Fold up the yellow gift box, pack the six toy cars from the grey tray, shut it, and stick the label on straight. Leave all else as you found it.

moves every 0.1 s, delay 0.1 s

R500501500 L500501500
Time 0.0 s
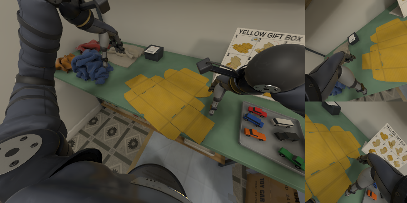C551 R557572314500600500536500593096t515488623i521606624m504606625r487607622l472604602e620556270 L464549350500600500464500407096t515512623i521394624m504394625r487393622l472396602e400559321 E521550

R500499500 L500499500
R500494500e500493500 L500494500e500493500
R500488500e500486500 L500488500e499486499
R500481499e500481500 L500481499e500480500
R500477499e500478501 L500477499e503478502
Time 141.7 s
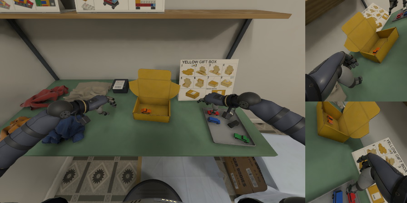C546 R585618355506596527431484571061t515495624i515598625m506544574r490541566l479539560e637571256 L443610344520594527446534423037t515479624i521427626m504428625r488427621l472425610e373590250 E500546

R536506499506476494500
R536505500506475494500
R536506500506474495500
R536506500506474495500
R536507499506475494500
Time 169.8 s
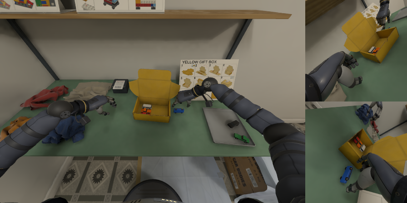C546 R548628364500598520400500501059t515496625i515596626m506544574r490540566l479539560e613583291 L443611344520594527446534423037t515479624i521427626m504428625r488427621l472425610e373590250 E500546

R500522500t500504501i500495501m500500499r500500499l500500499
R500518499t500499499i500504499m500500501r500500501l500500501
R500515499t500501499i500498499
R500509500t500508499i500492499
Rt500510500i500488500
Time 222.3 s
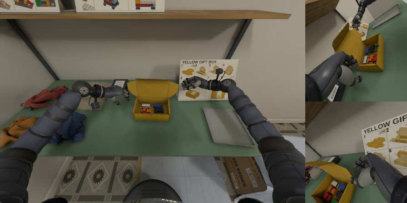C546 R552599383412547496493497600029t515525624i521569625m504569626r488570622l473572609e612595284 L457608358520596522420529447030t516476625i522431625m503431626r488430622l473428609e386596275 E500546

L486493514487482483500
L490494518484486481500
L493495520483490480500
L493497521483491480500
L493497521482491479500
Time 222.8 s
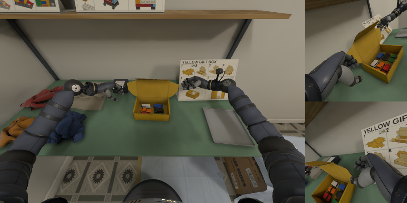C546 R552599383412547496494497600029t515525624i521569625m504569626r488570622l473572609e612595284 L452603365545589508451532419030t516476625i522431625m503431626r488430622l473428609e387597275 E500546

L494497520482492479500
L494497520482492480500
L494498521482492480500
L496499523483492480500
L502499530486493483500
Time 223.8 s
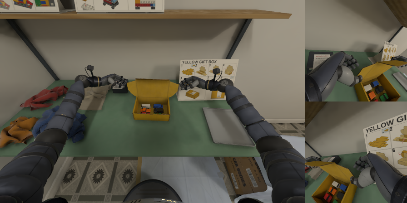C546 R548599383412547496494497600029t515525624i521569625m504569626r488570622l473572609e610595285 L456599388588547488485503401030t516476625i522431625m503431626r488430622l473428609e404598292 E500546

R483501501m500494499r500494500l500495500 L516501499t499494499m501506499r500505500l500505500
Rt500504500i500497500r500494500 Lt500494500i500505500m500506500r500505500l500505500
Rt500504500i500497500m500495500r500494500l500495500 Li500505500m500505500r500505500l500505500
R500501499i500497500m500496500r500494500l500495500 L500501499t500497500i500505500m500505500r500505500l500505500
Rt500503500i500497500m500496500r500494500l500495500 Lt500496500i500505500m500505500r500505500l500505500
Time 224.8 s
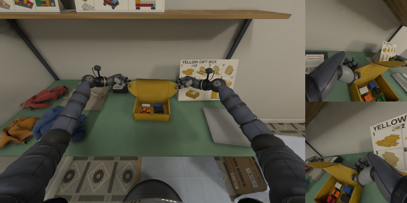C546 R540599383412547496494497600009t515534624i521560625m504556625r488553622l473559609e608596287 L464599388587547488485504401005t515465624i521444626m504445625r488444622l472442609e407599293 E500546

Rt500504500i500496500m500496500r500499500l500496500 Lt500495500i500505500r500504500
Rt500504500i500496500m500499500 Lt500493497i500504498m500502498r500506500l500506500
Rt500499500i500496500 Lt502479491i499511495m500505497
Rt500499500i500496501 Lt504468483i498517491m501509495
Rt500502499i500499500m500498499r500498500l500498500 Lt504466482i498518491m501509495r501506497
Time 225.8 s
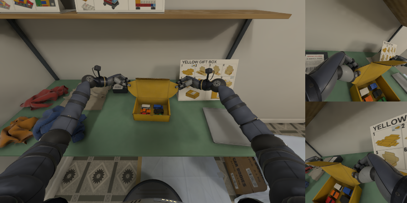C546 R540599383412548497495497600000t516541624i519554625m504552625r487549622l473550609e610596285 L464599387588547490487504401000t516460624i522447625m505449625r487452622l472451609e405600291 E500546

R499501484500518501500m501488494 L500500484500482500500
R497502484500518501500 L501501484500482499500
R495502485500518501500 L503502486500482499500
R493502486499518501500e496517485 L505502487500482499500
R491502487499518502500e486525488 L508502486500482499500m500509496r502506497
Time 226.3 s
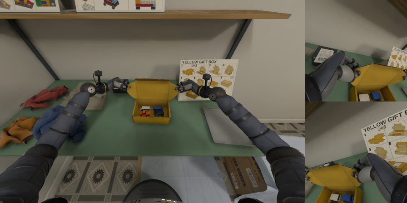C546 R540599378415547523525496597000t517541624i522554625m505551625r487549621l473550609e616598276 L464599382587547516516504401000t516460624i522447625m505449625r487452622l472451609e397604279 E500546

R490503487500518502500e478532490 L509503486499483498500
R489504488500518502500e471535492 L510504487499483498500
R488505490499519502500t502532483e466533495 L511505489499482499500
R488505491499519502500 L512506490499481499500
R487506491499519501500 L512507490499482498500
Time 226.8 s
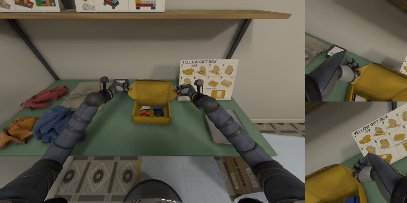C546 R537599372429546554559496581000t517541624i522554625m505551625r487548621l473549609e602615270 L466598375576546546550504414000t516460624i522447625m505450625r487454621l472451609e408618270 E500546

R487507492499518501500 L513508491499482498500
R487507493499518502500 L513508493499482499500
R486508495499518502500 L514508494499482499500e543516496
R485509495499518501500 L515509494498482499500e542513497
R480511493498518501500e456511504 L519512491498482498500e539510497
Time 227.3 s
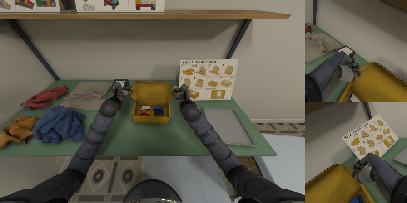C546 R533599368448544573580497559000t517540624i522554625m505551625r487548621l473549609e585624270 L470599372559544568574504433000t517461624i522447625m505450625r487454621l472451609e424627267 E500546

R477514491498517501500e462506506 L523514488498484498500e530506498
R481516489500510501500e484502502 L518517488500490499500e509503496
R488519490502503501500e502503494 L512520489501498499500e490502492
R492522491502498500500e506506486 L508523490501502499500t501468483m500512493e485503487
R493524491501497500500t500533483i497479490m500485492e502509479 L507525491501503499500e491504482
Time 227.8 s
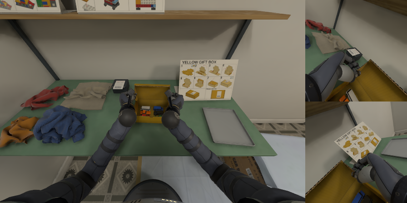C546 R527602362468539586593496537000t517541624i523555626m505554626r487547621l473549609e574628269 L474602365541539582588505454000t517460624i522445626m504447626r487453622l472451609e431630263 E500546

R494525492501496500500e504507478 L506526492501504500500t503467482i497521490m501511493r501505498e497506477
R495526494501496500500 L505527494500505500500e496505476
R497527495501495500500i498477489m504487493r501497499 L504527495500505500500e492503479
R497526496501495500500 L504526497501505500500e490501483
R496520498 L505520499t502469483i497523489m501513493
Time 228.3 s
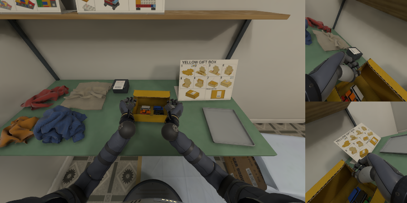C546 R527609357466532588592492538000t516541624i521556626m501553626r487547621l473549609e577630260 L474609360543532584587508452000t518459623i523444626m504446626r487453622l472451609e429633253 E500546

R496512501497497500500t501532483m504486491
R496509502i498479490m504485491l500498499
Ri498477489
R495507503
Ri496479490l501500500 L504509502
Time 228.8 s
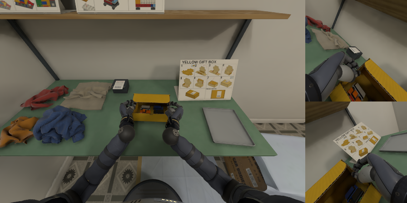C546 R527612355465531588592491539000t517541624i523555625m509555627r488544620l473548609e579631257 L474611358544531584587510451000t517459623i520444626m502447626r487454622l472451609e427633250 E500546

R495507501500497500500 L504510501499503500500
R494508498502497500500 L504510499501503500500
R494509496503497500500 L504511497501502499500
R495509496503497500500l499500500 L504510496502502499500
R495509496503497500500 L504510496503502499500
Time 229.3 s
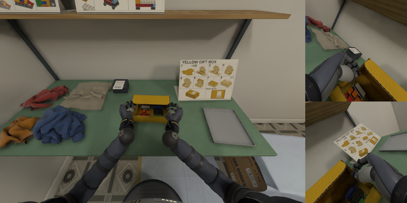C546 R527613353465526590592489539000t517541624i523555626m509555627r488544620l474549609e580631254 L474613356544525586587512452000t517459623i520444626m502447626r487454622l472451609e426633245 E500546

R495508495503497499500 L504510495503502500500
R495508495503497499500 L504509495502503500500
R495507496502497500500 L504508496
Rt500532483i496480490m496482490 L504507498499502499500
L505506500
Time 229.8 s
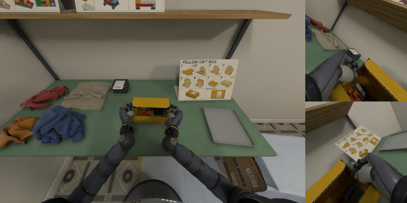C546 R527615351465520591591486538000t518541624i523555626m509555627r488544620l473549609e581631251 L474614354545521587586515452000t517459623i520444626m502447626r487454622l472451609e426633241 E500546

hold
L504505501498503500500
hold
hold
Rt501524489i498484493m499486493
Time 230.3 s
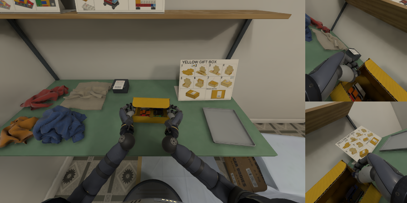C546 R527614351465520592591486538000t516541624i521556625m506555627r488544620l473549609e581631251 L474614354545520587586515452000t517459623i520444626m502447626r487454622l472451609e426633241 E500546

Rt500508497i499494498m499495498 Lt502469484m503512494r501503498
Rt500499500i501501500m501501500r500501500l500501500
Rt501498500i501502500m501502500r500502500l500502500
Rt500497500i501502500m501504500r500504500l500503500 Lm501514493
Rt499496500i500503500m501504500r500505500l499503500
Rt499490500i500508499m500510499r499519502l499515500
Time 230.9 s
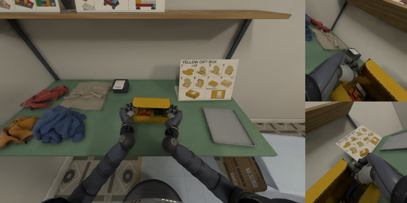C546 R526615351464520591591486540005t516538624i521560626m506557627r488546620l474551609e582631251 L474614354545520587586515452000t517459623i520445626m505446626r487453622l472451609e426633241 E500546

Ri499508499m499508499r499517502l499516500 Li499522490m500515491
Ri499507499m498505499l499515500
Ri499504499r500505500 Li499521491m500513493
R500500497498500500500t500496500i500505499m499503499r500506500l500505500 Li497519492m503509496
R501491480493500500500t500488500i500513499m499511499r500511500l500510500
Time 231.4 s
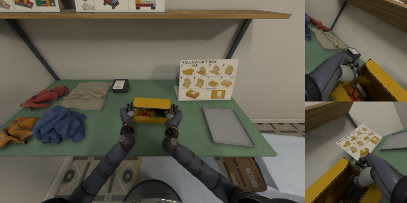C546 R526615351463521590590486540025t515529624i521570625m504566626r487564621l473569609e582631251 L474614354546520587586515451000t518460624i522445626m501449625r488456620l472451609e426633241 E500546

R505482464488500499500i500508501m499513499r500511500e503501487 Lt501468483i500522490r501501499
R519482462492498496500i500503501m500508500r500508500e523495483 Li503523489m501512494
R533485472499495491500i500497501e546485483
R536483492499492484500m501499500e554476499 Lt499469483i500520490l500502499
R530477510495489479500m500499500e548470521
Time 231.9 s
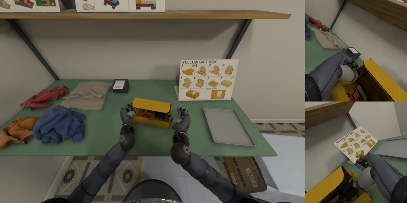C546 R534608336462533586588485545046t515517624i521578625m504578625r487577621l473579609e592629244 L475614354546521586586514450000t519459623i520446626m504448625r489457619l473451609e426633242 E500546

R515474524490487475500e533471542 Li499520491m501510495r500499500
R503474528486486473500e517473556
R499474523484487473500e508472559
R499475515484487473500e505469556 Lt497468483i497517492m502508495
R495476511485486473500e497467554
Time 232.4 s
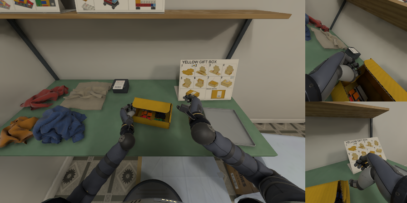C546 R541596345466565568563462568045t515517624i521576625m504577625r487577621l473579609e607614266 L475615354546521586586515450000t520459624i523446626m503449625r489456619l473452609e426633241 E500546

R488479511485486473500e487468555
R470487510485488475500e468473557 Li500521490m501510495r500499500l501501500
R453495507487489478500e452478555
R443499504489490480500e444480549
R442502502490491482500e442481540 Lt497469483i498519491
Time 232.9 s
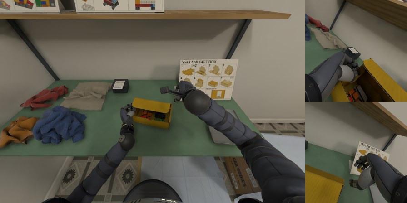C546 R527587350492592539522463590045t515517624i521576625m504577625r487577621l473579609e589596300 L475615354546521586585515450000t519459624i521446626m504449625r489456619l473451609e426633241 E500546

R442504502491492485500e450468536 Li498518492m501509495r499499500
R443507502493494488500e459456532 Li497516493
R445511503496497493500e463458525 Lt495468483i496514494l499500500
R449515503497498498500e466469516 Li497517493
R469519504492499501500e482479509 Lt496469483i499520491l500501499
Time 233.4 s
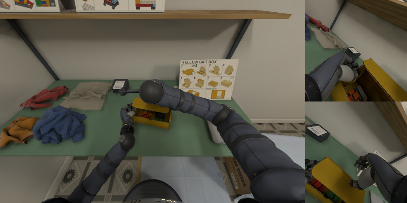C546 R500590350510595528505472596045t515517624i521576625m504577625r487577621l473579609e569581314 L475615354546521586586514450000t519459623i521446626m503448625r488455619l473451609e426633241 E500546

R489520506486500502500e497487504 Li500521490
R501520509484500502500e504492502 Li502524488
R502518511485500502500e504491502 Li500522489
R501512507491500502500 Li499520490l499501500
R500505503497500501500 Li499519491m501509496
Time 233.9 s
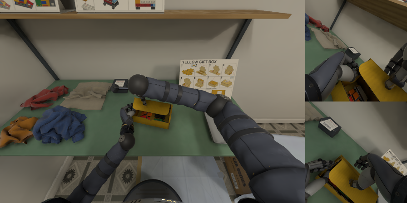C546 R492599353510599506505494600046t515516624i521576625m504577625r487577621l473579609e565573317 L475615354546521586586515450000t518459623i521446626m503448625r488455619l473451609e426633241 E500546

Rt501503500 Li498517492
R501503501
Li498519491l499502499
R500503500500501500500 L501501500i493512495m502507496
R500504498499506500500t501503501e498496501
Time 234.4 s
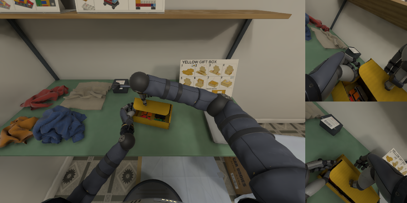C546 R492600353509600503505497600047t514515624i521576625m504577625r487577621l473579609e565572317 L475615354546522586586514450000t519460624i528446626m503449625r488455619l474451609e426633241 E500546

R500505496499511500500t501503501e494489503 Li495515494m501508496
R500505494498513500500e493488503 Li497519492m501510495l501502499
R500505494498512500500t502502500e495490502 Lt498476489i498515494m501508496
R500504496499508500500t502501500e497494501 Lt499492497i499505498m501502499l500501500
Rt502500500e498496501 Lt500501500i499499500m500499500r500499500l499499500
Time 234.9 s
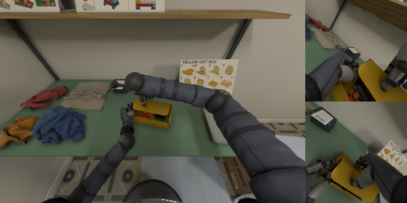C546 R493601351509600498522500598043t514519625i521577625m504577625r487577621l473579609e562568318 L475615354546521586585515450000t517459624i523445626m504448625r488455619l473450609e426633241 E500546

Rt502499500 Lt500502500i500497500m500497500r500498500l500498500
Lt499503500i500496500m500496500r500496500l498496500
Rt502499500 Lt499503500i500495500m500495500r500495500l499497500
Rt502499500i501499500 Lt499510500i500491499m500489500r499484502l498482500
Lt499508500i499493499l499487500
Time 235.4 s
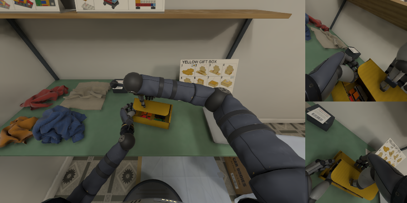C546 R492601350509600497524500597044t515518625i521577625m504577625r487577621l473579609e561566318 L475615354547522586585514450006t517463624i522441626m504444626r488451619l472447609e426633241 E500546

R500502500t501499500 Lr500488502l500492500
Lt499503500i499499500r500494501l501496500
L499500498499501500500t499504500i500497500m500497500r500494500l501494500
L494496487493510501500t499512501i500489501m500489500r500489500l500487500e467489499
Ri499499501 L487491475488518502500t499520500i500481500m500481500r500483500l499480500e438477498
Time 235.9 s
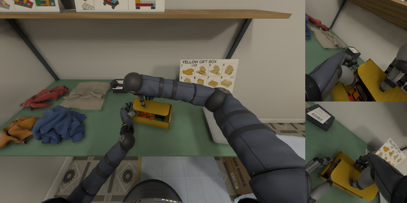C546 R492601350509600497524500597045t516517624i522577625m504577625r487577621l473579609e561566318 L475615354547522585585514449023t516472624i521434625m504434625r487434621l472432609e425633241 E500546

L475487469493513506500t500524500i500478500m500483500r500478500l499478498e439473489
Ri499500500 L466486473500504510500t500517500m500484500r500482500l500485498e454476481
Rt500500499 L464487492504501516500l501493498e458474492
Rt500500499 L466489511505504522500e457468510
Rt499500500 L478495524501510526500e458462527
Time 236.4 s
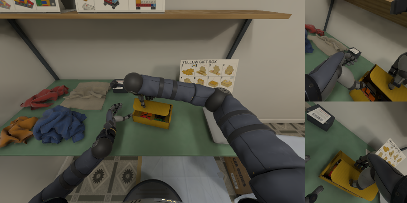C546 R492601350509600498524500597046t516516624i521577626m504577625r487577621l473579609e562567319 L462609342556537575573521435073t515498625i521409625m504410626r487408622l472406607e398621237 E500546

L491503528496515528500e463459539
Rt500503500i500498499r500495500l500495500 L500507529493518529500
Rt501508499i500496499m500499500 L502508529492519528500
L503508529492519528500
Rr500498500 L503509529492519528500
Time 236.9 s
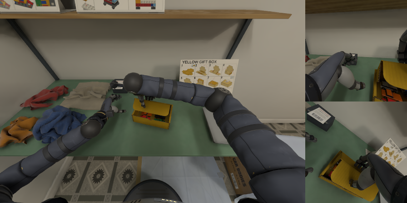C546 R492601350509600497524500597045t515517624i521576625m504577625r487574621l473575609e562567318 L456610355548567557535545418075t515498625i521409625m504408626r487407622l473409608e380600256 E500546

Rt500505500m500499500l500499500 L504510529492521526500
Rt500503500r500499500 L505511529491522523500
Rt500501500i500498500 L505512525491522515500e503467535
Rm500501500 L505512520491521506500e503469528
Rt500501500i500499500 L503512518491519501500
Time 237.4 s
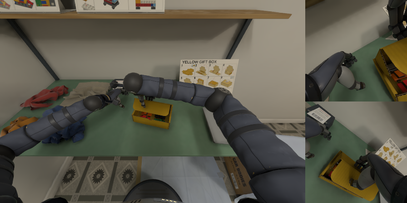C546 R492601350509600498524500597043t515518624i521575625m504576625r488571621l473574609e562566318 L457616369530591530483536408075t515498625i521409625m504408626r487407622l473409608e380583276 E500546

Rt500501500 L503512517491518498500e511488522
L503512516491517496500e515501519
L504512514491516495500e520513518
L505513513491517494500
Rt499500500 L508515513491518494500
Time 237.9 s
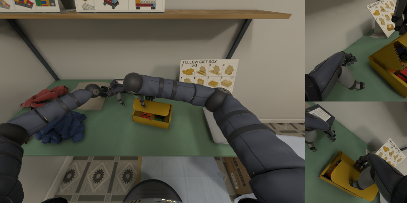C546 R492601350509600498524500597044t515517624i521576625m504577625r488571621l473574609e562567318 L459622377539592503454522414075t515498625i521409625m504408626r487407622l473409608e386579288 E500546

L511516514490519494500
L511514512491517494500
L507508506495510496500
Rt500501500i501500500
hold
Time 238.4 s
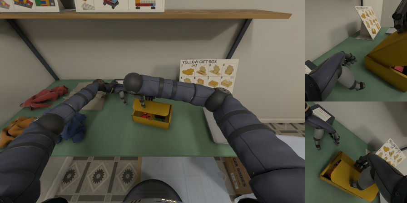C546 R492601350509600497524500597045t515516624i521575625m504577625r488571621l473574609e561566318 L463628381546586476433516428075t515498625i521409625m504408626r487407622l473409608e405584301 E500546

hold
hold
L519507497499501500500
L536513493499502500500
L536513489499502500500
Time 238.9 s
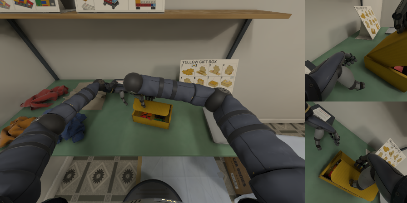C546 R493601350509600497524500597045t515517624i521576625m504577625r488571621l473574609e562567318 L469630381545586475432515428075t515498625i521409625m504408626r487407622l473409608e408586302 E500546

R501503501t501501500 L523509488499501500500
R500508503501500500500i499499500e502499500 L511507488
R500514504503500500500e502493501 L505506488
R500517503506500499500t500503500e503491501 L502504493
R500518501508500498500t501505500e500493501 L501502498
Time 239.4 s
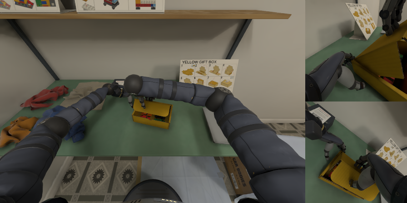C546 R492604351509600499524499597046t514515624i521575625m504577625r488571621l473574609e562565319 L477633375545586474431515429075t515498625i521409625m504408626r487407622l473409608e407589300 E500546

R500519498511500497500t502508499i500499500m500499500e497496501
R499519494514501496500i500498500 Le499498501
R498519492516501496500
R498519491516500496500t502507500
R498519491516500496500
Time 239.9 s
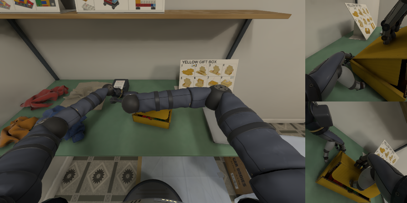C546 R492612349514597521524476594046t514516624i521575625m504576625r488571621l473574609e560564319 L477633375545586474431515429076t515498625i521407625m504408626r487407622l473409608e406588300 E500546

R498518491513500497500t502505500i500499500
R498513492498500500500t502504500 Li500503501
R498508493483500504500t502503500m500499500
R499508496478500506500 Li500502500
R500511497480500506500t499500500m500499500
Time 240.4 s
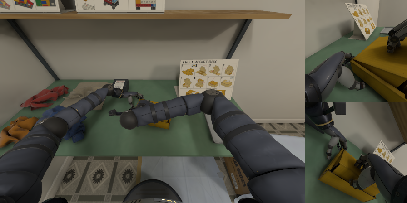C546 R491618345516595526523471593044t516518624i521577625m504578625r488571621l473574609e557569318 L478634374545585474431515429075t515498625i521409626m504408626r487407622l473409608e406588300 E500546

R500511499483500505500t499500500i500499500r500506500l499506500e508505499 Li500499500
R500511500486500503500t499498500e506504499
R500511501491500502500e503504499 Li500499500
R500512500i501499500
hold
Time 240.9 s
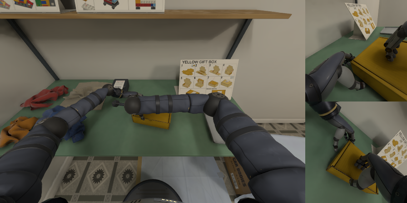C546 R490622344508600499525499597045t515518624i520577625m504577625r487577622l472579609e561572317 L477633374545585474431515429075t515498625i521409626m504408626r487407622l473409608e406588300 E500546

hold
R500510499i501498501
hold
hold
hold
Ri502498501
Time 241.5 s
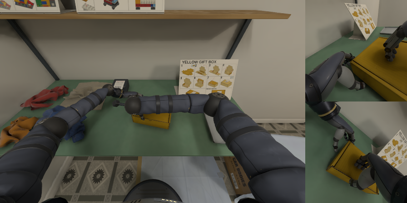C546 R490622344508600500525498597045t515517624i521577625m504577625r487577621l472579609e561572318 L477633375545586474431515429075t515498625i521408626m504408626r487407622l473409608e406588300 E500546

L499502502
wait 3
R502492500t500508500i500491500m500492500r500492500l500491500 L489485511t500502500i500497500m500497500r500498500l499495498
R507476501498498501500t500512500i500488500m500489500r500488500l500487500 L478469520501499500500
R522472505500494504500t500511500i499487499m500488500r500488500l500487500 L472463518506495500500t500502500
R538482506501490506500t500508500i500494500m500495500r500495500l501495500e554488494 L472469509511490501500
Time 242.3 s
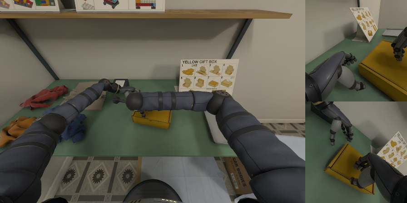C547 R493616344507600499523500597028t515525624i521568626m504568625r487568622l472569609e564569317 L472625379545586476432516428079t515500625i521406626m504406626r487406622l473406607e406585301 E500546

R547492507502489507500t500503500i500496500m500496500r500496500l500497500 L474479504515485501500
R547496508503489508500t500501500i500501500m501500500l500499500 L477490502518483501500e463495470
R547499509502488508500t500504499i500496499m500498500 L479497502519482501500e467495470
R546499509502488508500t500501500i500499500 L480498502518482501500e473495473
R540499507502490507500t500505499i500497500 L484498501516485501500
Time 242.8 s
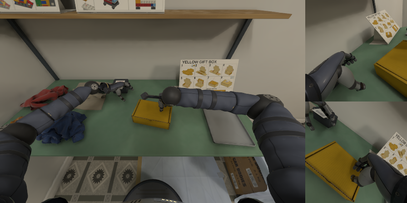C546 R519611349492600503500497600015t515532624i521561625m504563625r487563622l472565609e603566305 L457616384543588520456540419080t515501625i521406626m504405626r487405622l473406607e386580286 E500546

R534499505502492506500t501510497i500495499m500497499 L487499500514488501500
R531500506502492505500t500499500i500501500m500499500 L489500501512489501500
R532500507502492505500t500496501 L488500501512488500500e502533479
R535499507502492506500m500501501 L487499502514487500500
R531499505502493506500 L484499502515485501500
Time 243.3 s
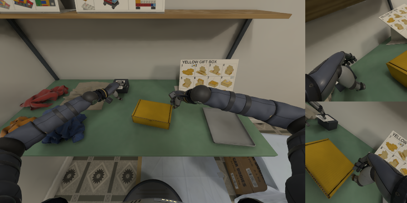C546 R534611352482598504486493599014t515533624i521562625m504562625r487563622l472565609e618566292 L451615385536581547472557423080t515501625i521406626m504405626r487405622l473406607e383586278 E500546

R517500503 L483498504517483502500
R505501501500499501500 L480500504519482502500
L479501505519481501500
L479501505519481501500
L480501504519480502500
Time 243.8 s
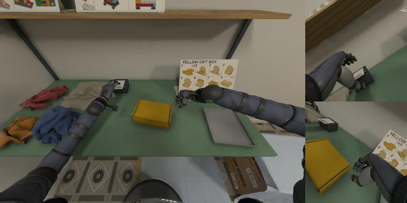C546 R541610353478597504481491598016t515531624i521562625m504562626r487563622l472565609e625565284 L441612388516560578492580440080t515501625i521406626m504405626r487405622l473406607e400616264 E500546

L483503503515483502500
L491505502508490501500
hold
hold
R499501500
